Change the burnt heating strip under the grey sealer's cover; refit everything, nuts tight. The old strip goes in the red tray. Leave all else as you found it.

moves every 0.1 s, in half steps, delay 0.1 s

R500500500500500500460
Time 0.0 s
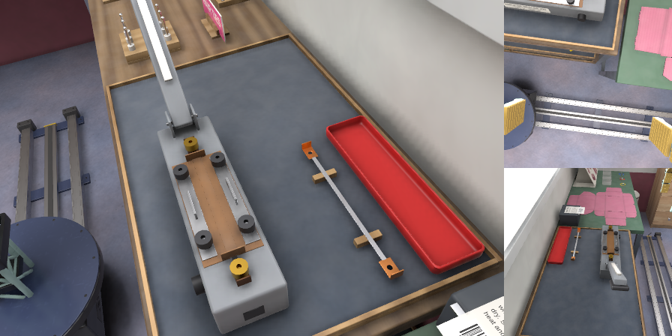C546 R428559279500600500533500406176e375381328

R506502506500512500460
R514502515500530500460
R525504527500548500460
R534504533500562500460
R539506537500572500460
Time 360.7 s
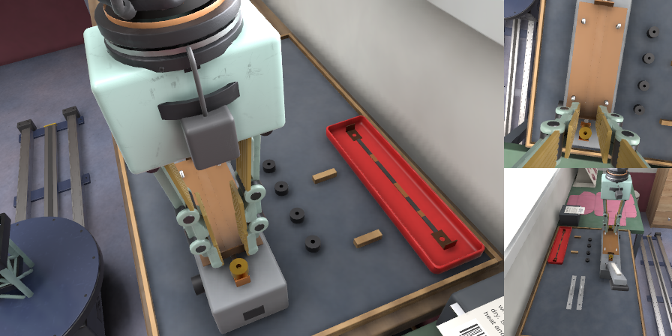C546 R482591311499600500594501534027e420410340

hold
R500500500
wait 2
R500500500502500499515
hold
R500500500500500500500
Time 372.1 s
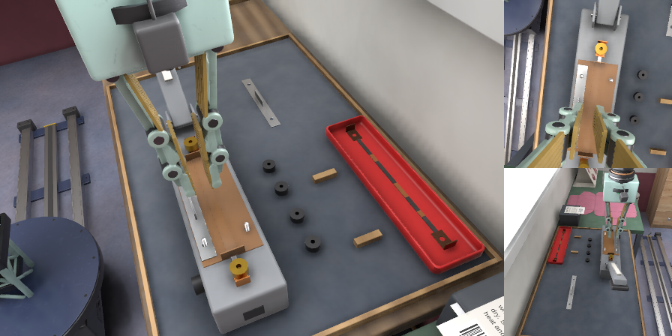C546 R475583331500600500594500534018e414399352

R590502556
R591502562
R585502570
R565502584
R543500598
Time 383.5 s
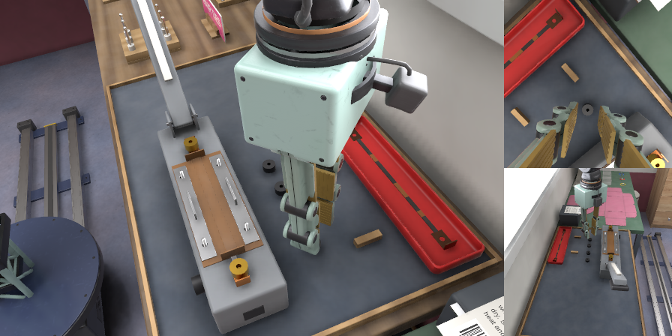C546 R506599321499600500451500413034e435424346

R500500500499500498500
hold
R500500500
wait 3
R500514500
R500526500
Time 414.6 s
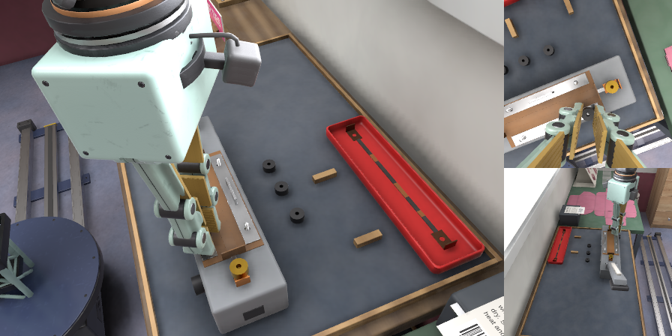C546 R474589314500600500480500402018e416405340

R500500500500584500500
R500500500500582500500
R500500500500582500500
R500500500500582500500
R500500500500584500500
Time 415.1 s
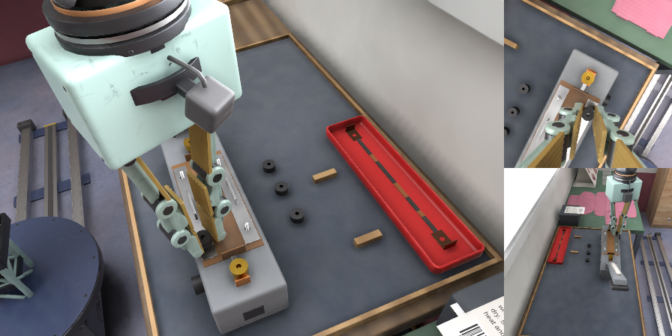C546 R474589314500600500418500443018e416405341

R500500500500584500500
R500500500500584500500
R500500500500582500500
R500500500500582500500
R500500500500582500500
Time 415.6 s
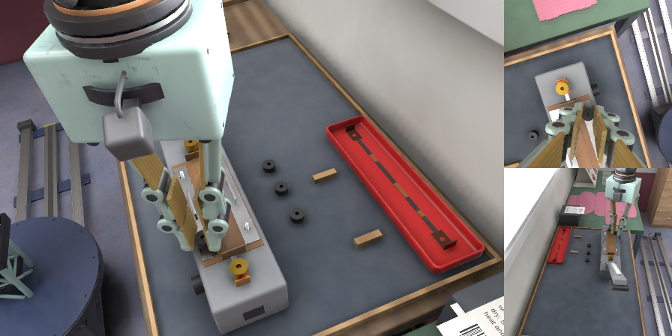C546 R474589314500600500401500516018e416405341

R500500500500584500500
R500500500500584500500
R500500500500578500500
R500500500500572500500
R500500500500568500500
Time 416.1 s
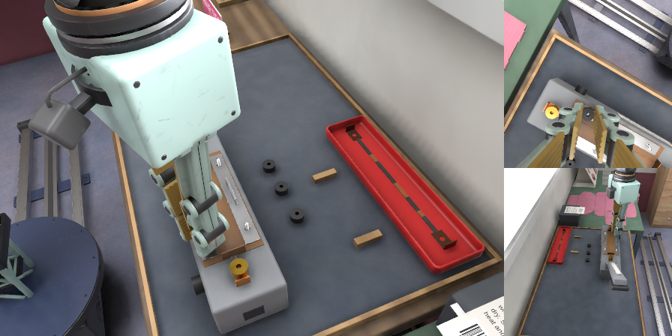C546 R474589314500600500438500579018e416405341

R500500500500568500500
R500500500500568500500
R500500500500568500500
R500500500500550500500
R500500500500524500500
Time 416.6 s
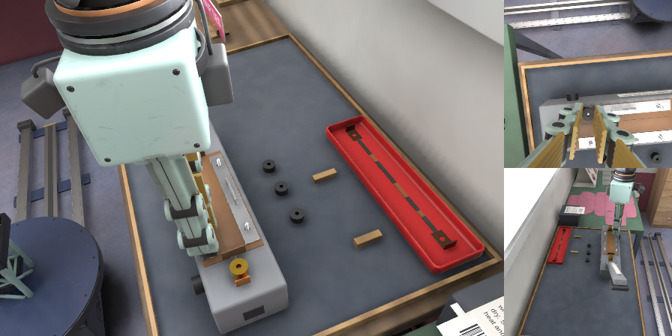C546 R474589314500600500493500600018e416405341

hold
hold
R500500500500504500510
R500500500500502500509
hold
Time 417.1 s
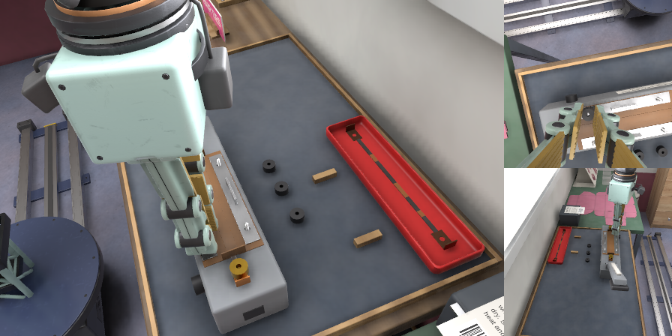C546 R474589314500600500498500600021e416405341

hold
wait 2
R500488500
R500476500
R500472500500488500500
R502478503500474500507
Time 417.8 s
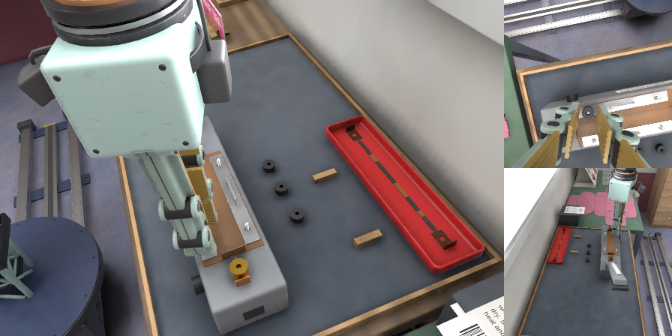C546 R474587314500600500499500600027e415404341

R511486514500458500500
R518490526500446500500
R526498536500434500500
R531500540500428500500
R533500543500426500500
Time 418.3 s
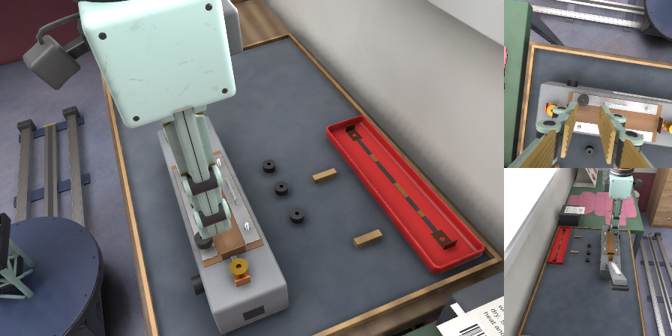C546 R478583319500600500458500591034e415402345

R531500544500426500500
R530500542502426499500
R530500542502426499500
R531502544502424499500
R531502544502424499500
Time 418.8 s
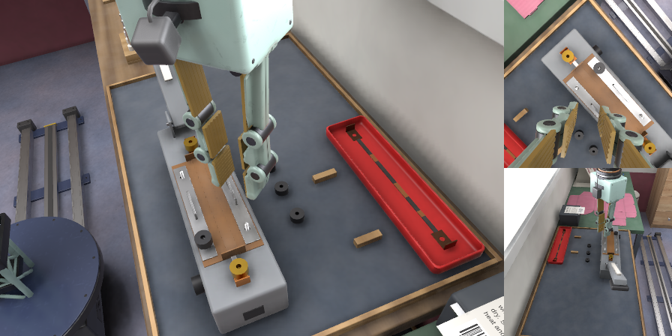C546 R486583330500600500410500544034e419404353

R532502541502426499500
R530500542502426499500
R526506538500426500500
R523514530500426500500
R519524524502426499500
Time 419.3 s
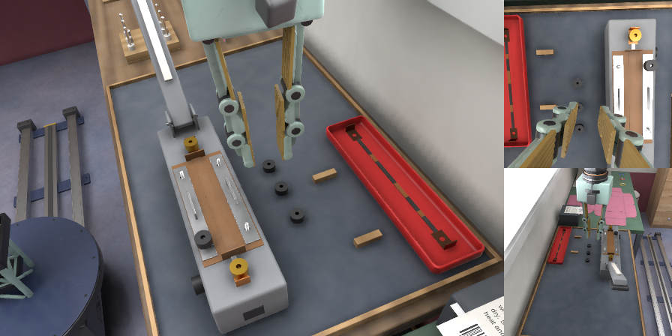C546 R494584341499600500403499476034e424406360

R512534516502426499500
R505544509502426499500
R502548503502428499500
R500544500502438499500
R500534500501452497500
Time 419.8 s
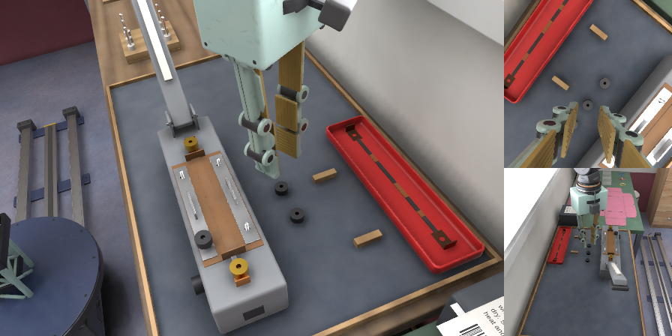C546 R497593345499600500440499420034e430413361

R500524500501472497500
R498518501
R500512500500498500500
hold
hold
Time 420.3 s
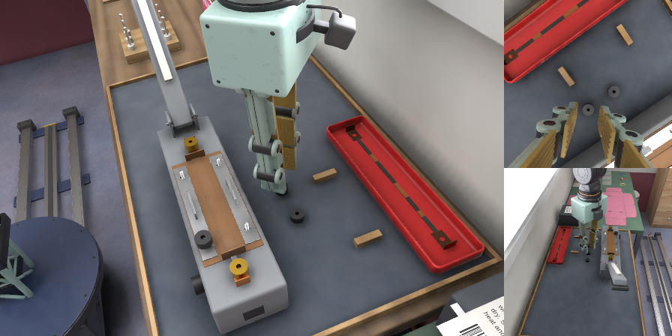C546 R497600345500600500461500408034e433417360

hold
hold
R500512500
R500526500
R502532499
R502526499
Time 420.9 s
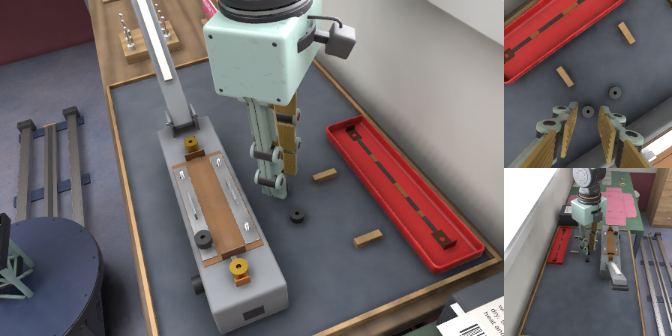C546 R497603345500600500461500408034e435419360

R500514500
hold
hold
R500500500500500500466
R500500500
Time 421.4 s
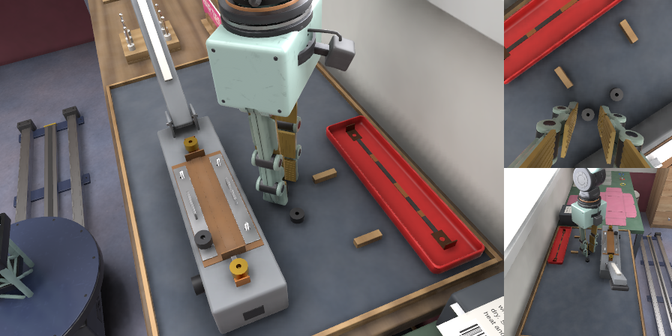C546 R497606345500600500461500408034e436421359

hold
hold
hold
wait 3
R500492500500498500500
R500482500500492500500
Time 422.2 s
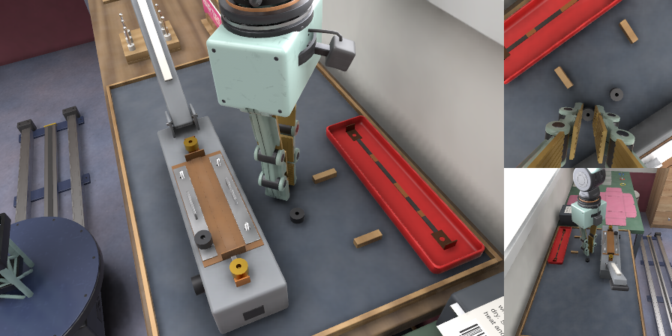C546 R497606345500600500461500408018e436421359

R500474500500472500500
R500472500500450500500
R500470500500434500500
R500464500500426500500
R500464500500424500500
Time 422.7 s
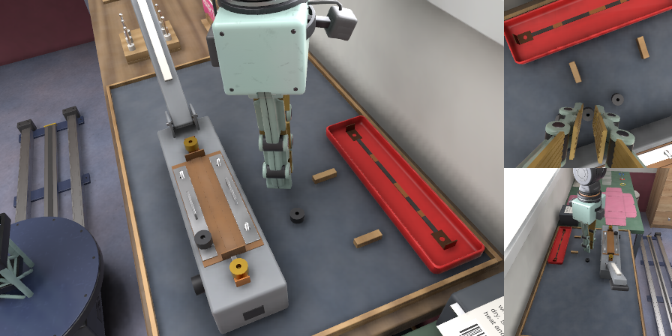C546 R497599345500600500493500400018e433417360

R500464500500424500500
R500466500500424500500
R497466499499424503500
R495472499499424503500
R493476500500424500500
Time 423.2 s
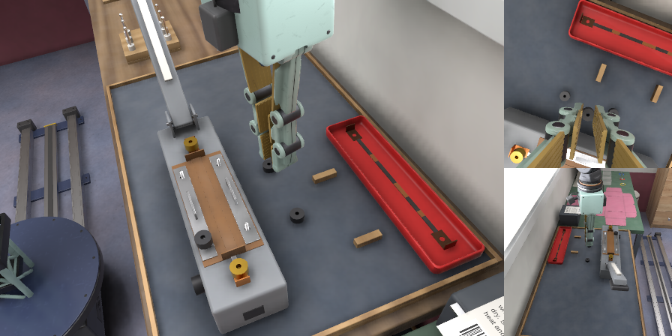C546 R497590345500600500559500419018e428410361

R487478501500424500500
R482480501500424500500
R479486501501424502500
R477490500501426502500
R472494500500424500500
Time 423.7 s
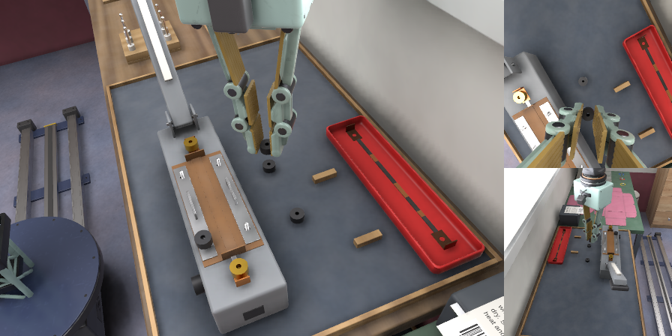C546 R494584345500600500596500471018e424406362

R468496501500424500500
R466500502501424502500
R466500502499424503500
R465500500499424503500
R465500500500426500500
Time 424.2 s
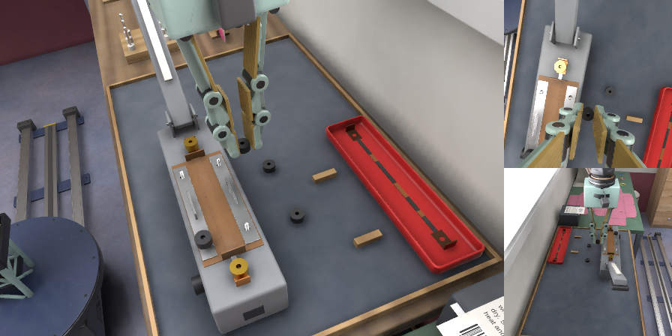C546 R485584346500600500589500546018e420402362

R466502502501430502500
R471502501501438502500
R480508502501458502500
R491512501501480502500
R497510499
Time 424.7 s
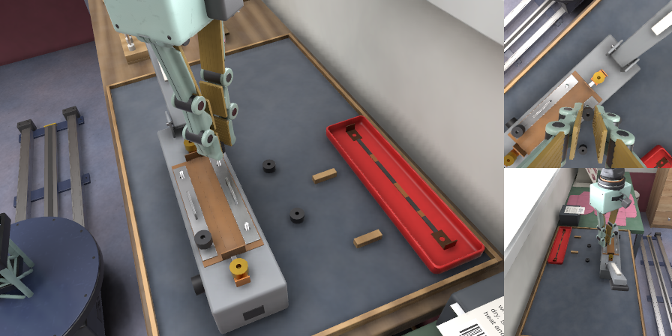C546 R478584346500600500551500586018e417399361

R500504500498498501500
R500500500
hold
hold
R500502500502500499500
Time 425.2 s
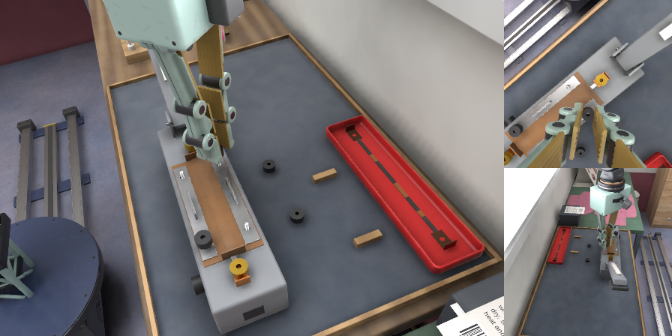C546 R477585346499600500547500588018e418400361

R500506500
R500510500
R500512500
R500512500
R500510500
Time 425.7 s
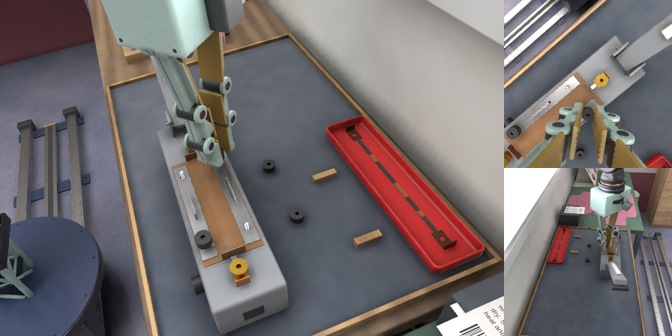C546 R477587346500600500547500588018e419401361

R500506500
R500502500
hold
hold
R500502500500534500500
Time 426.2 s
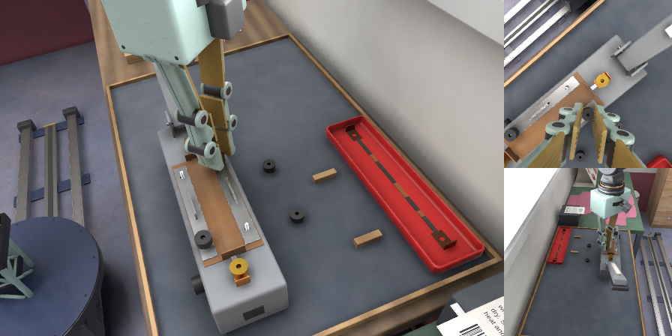C546 R477589346500600500547500588018e420402361

R500502500500568500500
R500502500500582500500
R500502500500582500500
R500502500500584500500
R500502500500584500500
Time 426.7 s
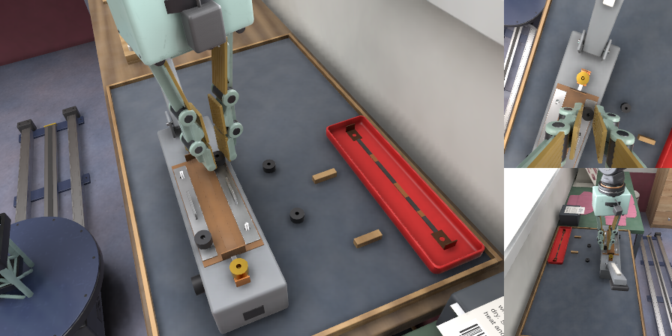C546 R477589346500600500589500545018e420402360

R500502500500584500500
R500502500500584500500
R500502500500584500500
R500502500500584500500
R500502500500584500500
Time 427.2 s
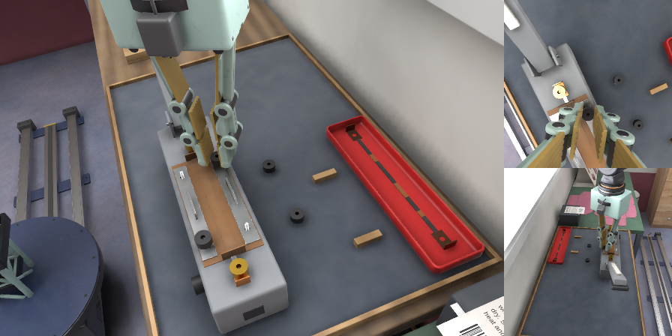C546 R477589346500600500597500478018e420402361

R500502500500584500500
R500502500500584500500
R500502500500582500500
R500502500500582500500
R500502500500584500500
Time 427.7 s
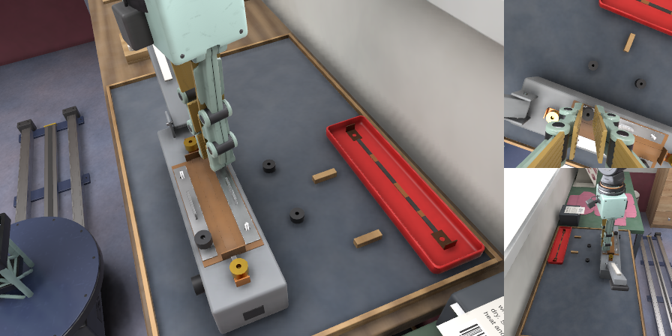C546 R477589346500600500548500412018e420402361

R500502500502584499500
R500502500502582499500
R500502500500582500500
R500502500501584502500
R500502500501584502500
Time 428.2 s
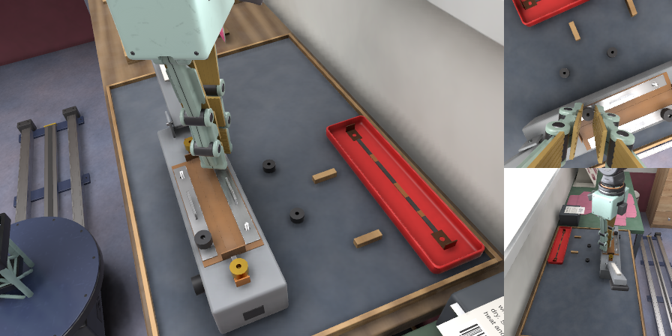C546 R477589346500600500473500404018e420402361

R500502500500582500500
R500502500500582500500
R500502500500582500500
R500502500500584500500
R500502500500584500500
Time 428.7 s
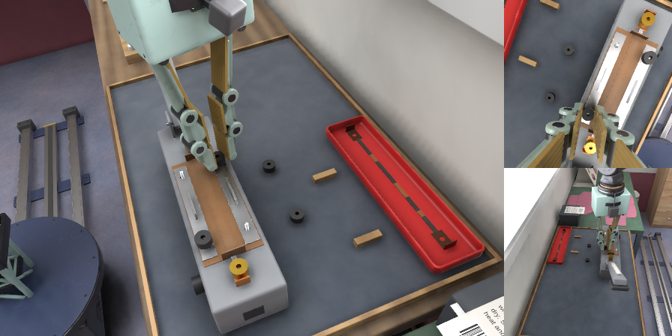C546 R477589346500600500414500449018e420402361

R500502500500582500500
R500502500500582500500
R500502500500582500500
R500502500500584500500
R500502500500584500500
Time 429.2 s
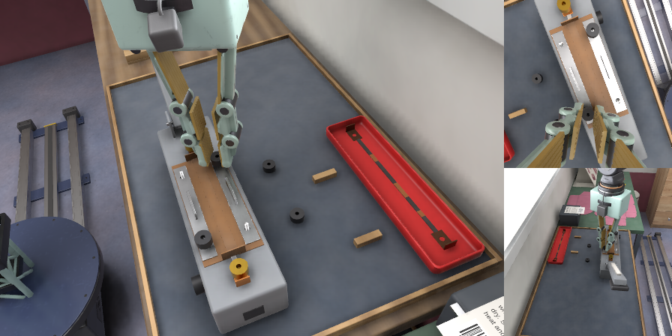C546 R477589346500600500403500524018e420402361

R500502500500582500500
R500502500500582500500
R500502500500584500500
R500502500500584500500
R500502500500582500500
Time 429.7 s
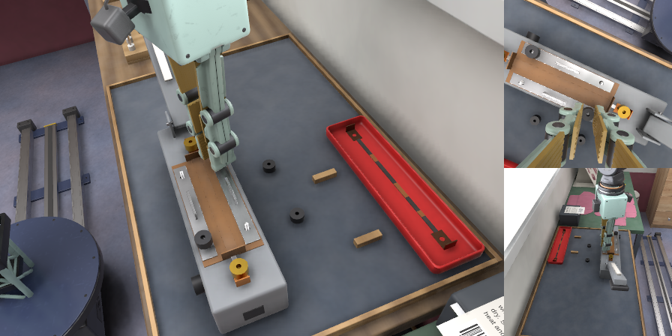C546 R477589346500600500447500585018e420402361

R500502500500582500500
R500502500500574500510
R500502500500542500500
hold
R500500500500500500500
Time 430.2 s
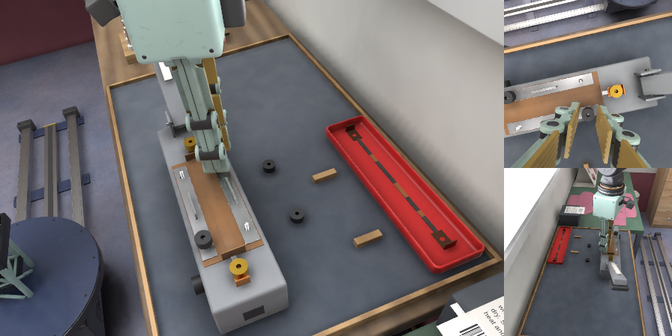C546 R477589346500600500501500600028e420402361

R500498500502490499500
R500498500500460500500
R500498500500432500500
R501498502500420500500
R499498498500418500500
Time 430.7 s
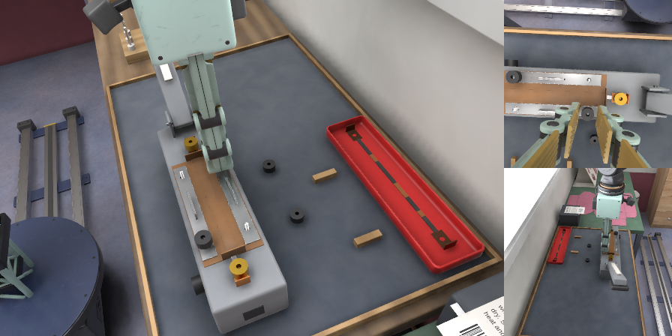C546 R477589346500600500468500595028e420402361

R500500500500418500500
R500500500500418500500
R500500500500418500500
R500500500500418500500
R500500500500418500500
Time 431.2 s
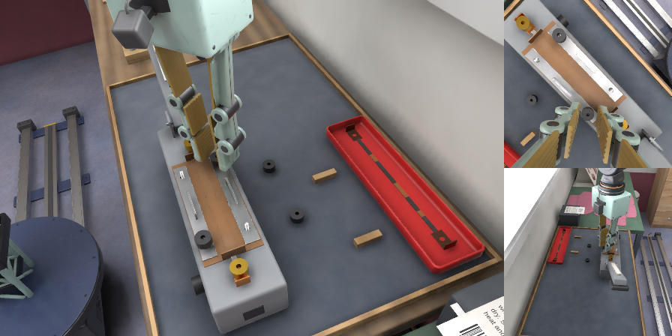C546 R477589346500600500411500546028e420402361

R500500500500418500500
R500500500500420500500
R502500499500420500500
R500500500500418500500
R500500500500418500500
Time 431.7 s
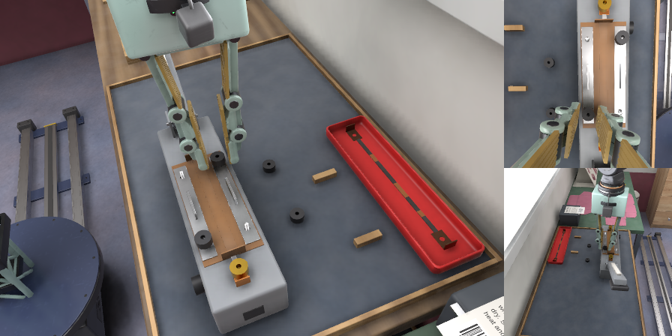C546 R477589346500600500404500473028e420402361

R500500500500418500500
R500500500500418500500
R500500500500418500500
R500500500500420500500
R500500500500420500500
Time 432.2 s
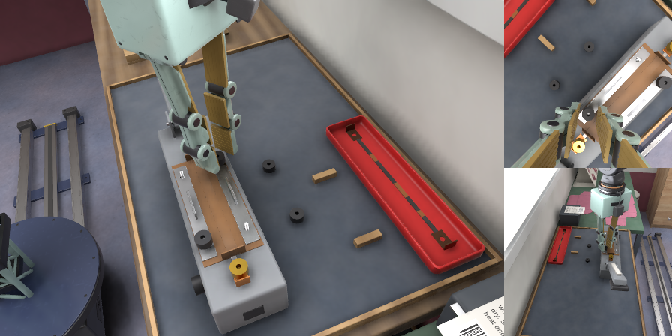C546 R477589346500600500449500414028e420402361

R500500500500418500500
R500500500500418500500
R500500500500418500500
R500500500500420500500
R500500500500420500500
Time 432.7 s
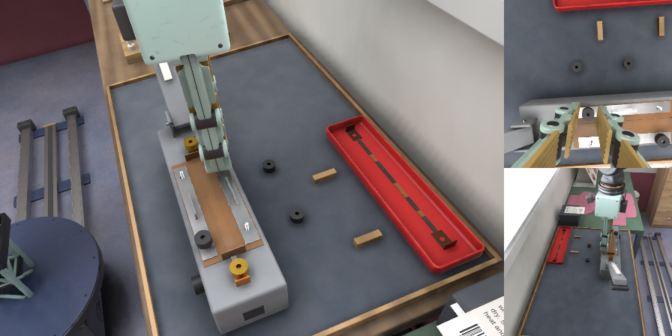C546 R477589346500600500521500402028e420402361

R500500500500418500500
R500500500500418500500
R500500500500418500500
R500500500500418500500
R500500500500420500500
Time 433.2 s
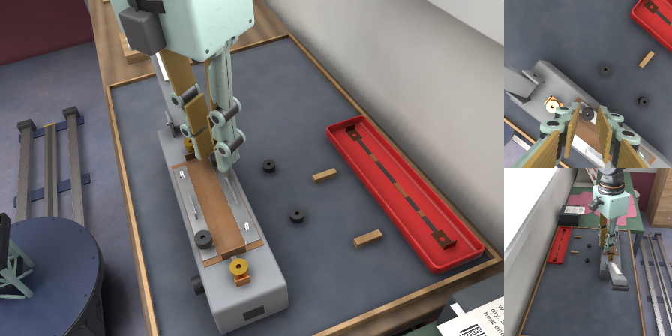C546 R477589346500600500583500444028e420402361

R500500500500420500500
R500500500500418500500
R500500500499418498500
R500500500499420498500
R498500501500420500500
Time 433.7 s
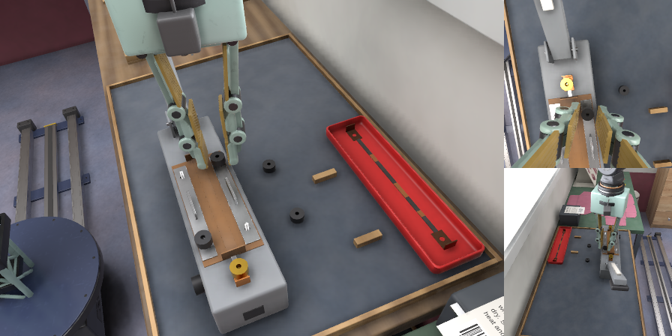C546 R477589346500600500599500515028e420402361

R500500500500418500500
R500500500500420500500
R500500500500446500500
R502500499500478500500
hold
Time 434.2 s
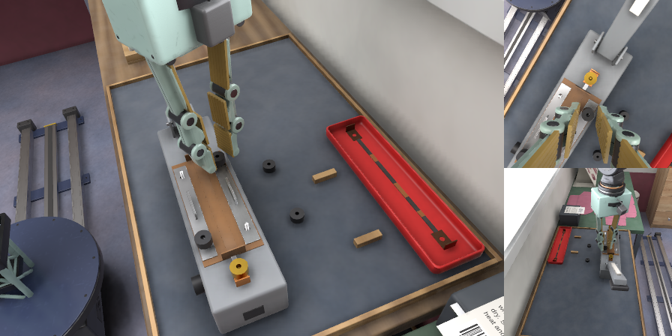C546 R477589346500600500571500570028e420402361

R500500500500502500472
hold
R500500500500500500500
hold
R500500500
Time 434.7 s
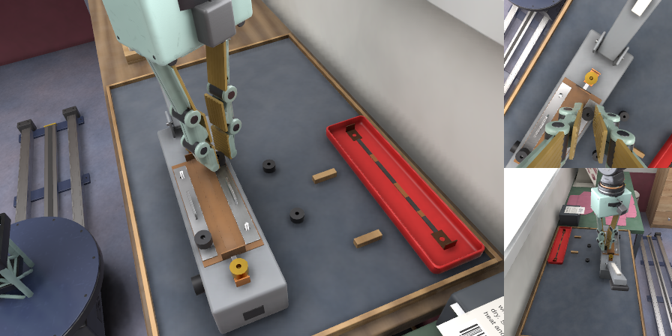C546 R477589346500600500571500570018e420402361

hold
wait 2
R500500500500534500500
R500500500500568500500
R500500500500582500500
R500500500500580500500
